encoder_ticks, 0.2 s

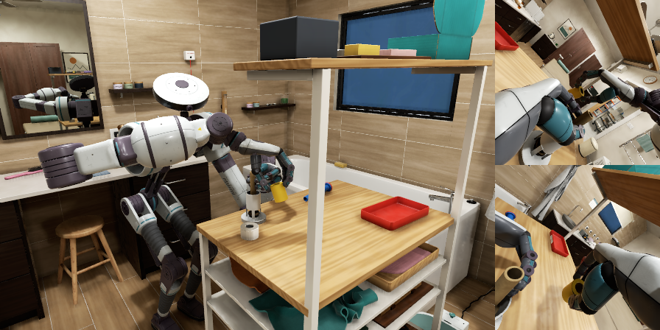R joints 140 58 -88 116 71 -51 23, 776 -141 177, 37 3 -93, 69 65 30, 34, tips 21 28 153, 30 82 155, 5 84 155. L joints 60 13 -20 131 45 -59 82, 650 -93 146, 1 -100 -7, -100 -1 0, 16, tips 21 -39 153, 29 -75 154, 6 -76 154. Torso joints 281. Camera 1319 -942 519, -61 74 -28, 77 63 -2
3640,2707,1045,3371,2861,1469,2307,34,21,28,153,30,82,155,5,84,155,2732,2195,1819,3541,2559,1382,2982,16,21,-39,153,29,-75,154,6,-76,154,281

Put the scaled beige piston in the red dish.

3641,2706,1045,3371,2862,1468,2306,20,22,42,150,30,74,152,6,78,153,2782,2189,1823,3548,2557,1339,3022,1,24,-60,146,29,-61,149,6,-69,151,281
